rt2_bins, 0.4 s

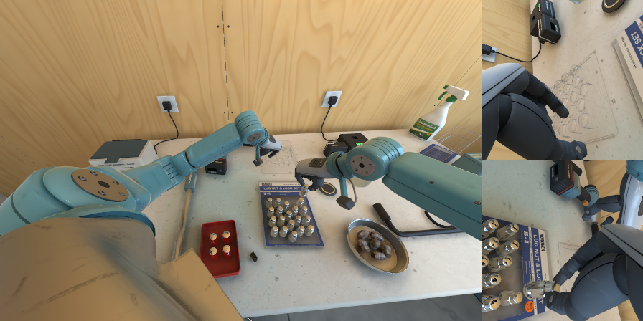R 535 136 134, 26 -5 -97, 0 100 -5, 4, tips 15 34 124, 16 60 125, 7 45 62. L 565 324 115, 11 32 -94, -94 34 0, 22, tips 15 -21 125, 15 -72 126, 6 -43 74. Base. Head 45 43. Camera 166 59 534, 52 52 -68, 71 -71 0

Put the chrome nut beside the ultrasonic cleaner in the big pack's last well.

0 120 141 110 141 114 132 255 128 128 128 128 128 128 128 128 128 189 175 111 88 142 169 197 128 128 128 128 128 128 128 128 128 128 128 128 128 128
